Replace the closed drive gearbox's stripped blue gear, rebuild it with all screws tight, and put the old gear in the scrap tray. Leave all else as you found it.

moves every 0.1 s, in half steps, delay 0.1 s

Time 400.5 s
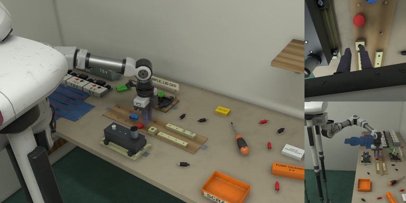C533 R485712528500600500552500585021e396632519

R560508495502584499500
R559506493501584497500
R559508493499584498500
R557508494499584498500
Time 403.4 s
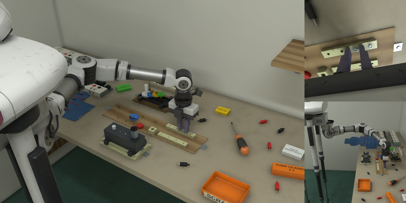C533 R519723524500600500581501441021e430646519

R502510499
R500500500
hold
hold
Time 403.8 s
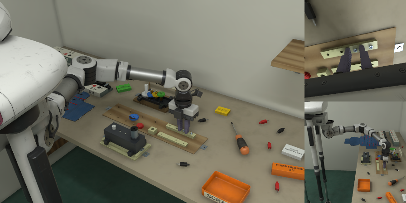C533 R519723524500600501581501441021e431646519

hold
hold
hold
R500500500500500500479
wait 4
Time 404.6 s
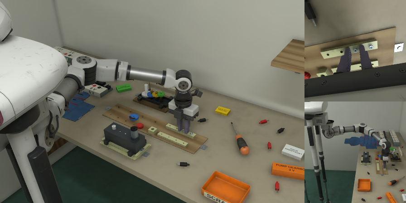C533 R519723524500600501581501441015e431646519

R500500500
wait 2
R500488500
R500474500
R498466501
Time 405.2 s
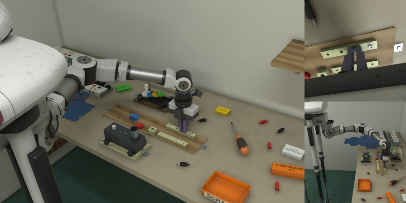C533 R519722524500600501581501441007e430646519

R491466500
R474468497
R454470493
R426472489
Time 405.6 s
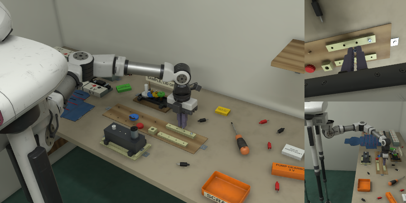C533 R517716524500600501581501441007e427642519

R398472487
R381474484
R373472482
R373472482500500500500
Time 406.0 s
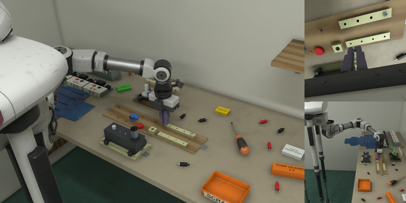C533 R494709520500600501581501441007e401635520

R373472482
R371474483
R371474483
R376480483
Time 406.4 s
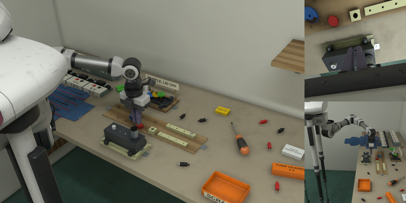C533 R471704517500600501581500441007e381630515

R383490484
R406516486
R433538490
R460546495
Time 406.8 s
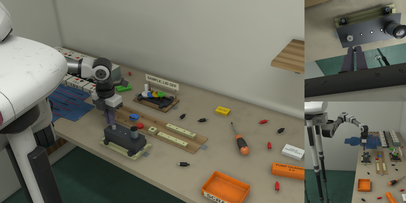C533 R447703513500600501581500441007e358628503

R477540498500500500500
R490524498
hold
hold
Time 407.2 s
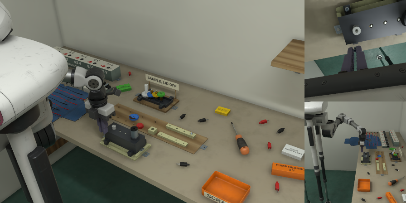C533 R441711512500600500581500441007e353632500

hold
R500502500
R500508500
R501512502
R501512502
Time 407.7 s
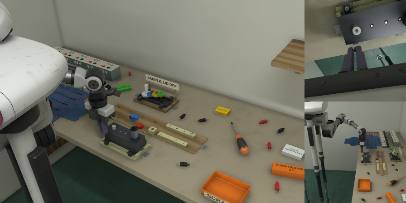C533 R441712512500600500581500441007e353632500

R500510500
R500510500
R500510500
R501512502
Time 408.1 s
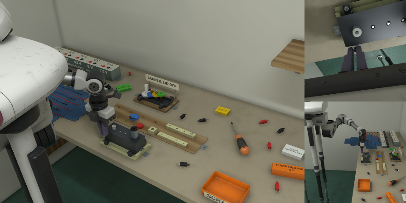C533 R441714513500600500581500441007e353634501

R501512502
R500510500
R500510500
R500512500
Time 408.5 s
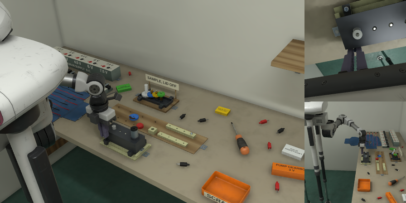C533 R441716513500600501581500441007e354635501

R500512500
R500508500
R502506499
R502506499
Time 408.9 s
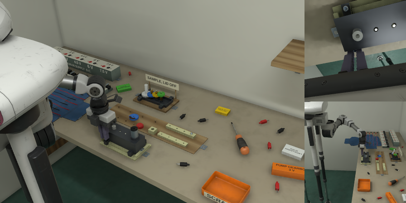C533 R441718513500600501581500441007e354636501

R500506500
hold
R500504500
R500506500
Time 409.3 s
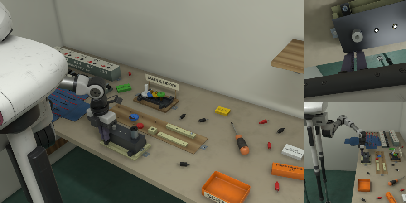C533 R441720513500600501581500441007e354637502

R500506500
R500504500
R498504501
R498504501
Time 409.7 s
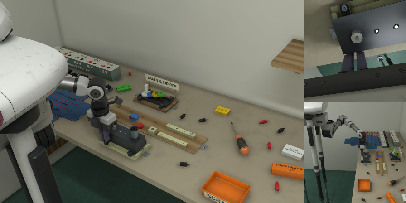C533 R441721513500600500581500441008e354637502

R500500500
hold
hold
R498500501
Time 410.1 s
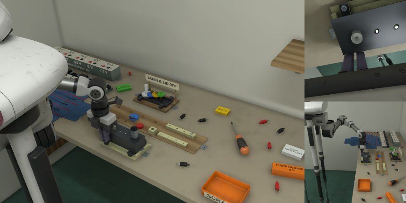C533 R441721513500600500581500441008e354637502

hold
hold
R498500501500500500510
hold
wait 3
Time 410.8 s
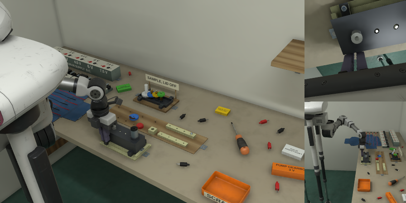C533 R441721513500600500580500441012e354637502

hold
R500496500
R500482500
R500464500
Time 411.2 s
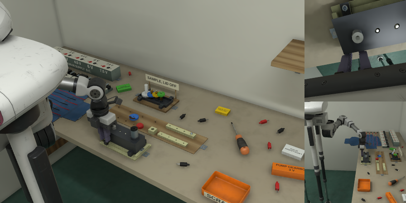C533 R441720513500600501581500441018e354637502

R505448496500500500503
R512438488
R531440467
R551446449
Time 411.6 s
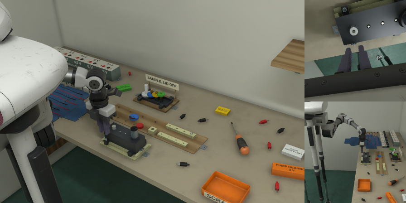C533 R443709511500600501581500441018e354631501

R561450443
R563452451
R569458477
R580464505
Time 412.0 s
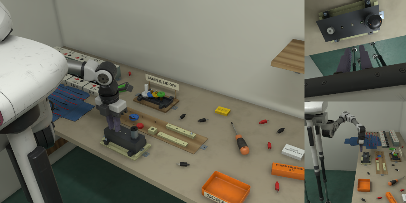C533 R456698500500600501581501441021e364625506

R600478522
R613494532498500501500
R619514533
R619530533
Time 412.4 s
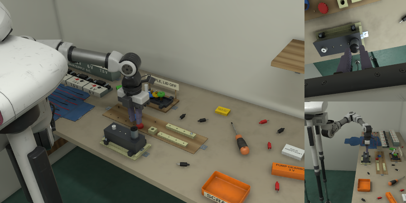C533 R477695505500600500581500441021e385624515

R614544533
R611552532499502498500
R611554532
R609554532
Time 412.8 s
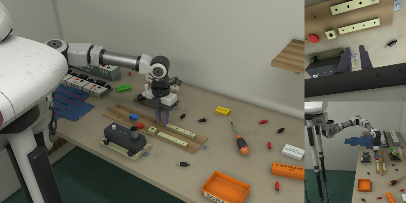C533 R504705513500600499580500440021e415633520

R602552531502500499500
R589546528
R566536521
R543524515
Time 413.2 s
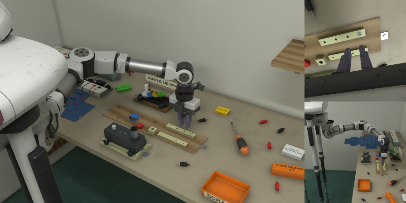C533 R523714518500600499580500440021e434640518

R520512508
hold
hold
hold
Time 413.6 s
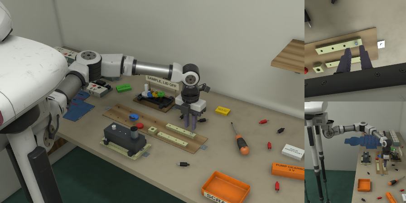C533 R526715519500600500580500440021e436641517

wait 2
R500504500
R502510499
R502512499
R502512499
